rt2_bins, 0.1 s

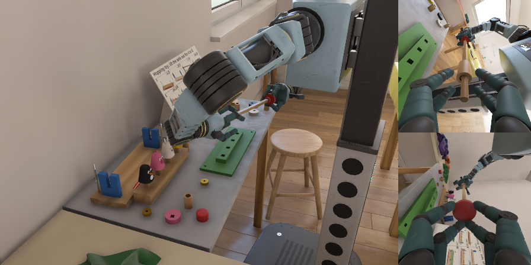R 233 -114 147, 12 98 13, 0 -14 99, 28, tips 19 -22 130, 19 22 130, -19 5 130, -19 -3 131. L 241 171 173, -30 -93 -21, -41 -7 91, 36, tips 19 26 131, 19 -26 131, -19 -25 131, -19 25 131. Base. Camera -159 1012 631, 47 -75 -47, -85 -52 -3

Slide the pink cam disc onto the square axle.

0 128 128 128 128 128 128 226 128 128 128 128 128 128 128 128 128 128 128 128 128 132 129 128 128 128 142 128 128 128 128 127 128 128 128 128 128 128 128 128 128 128
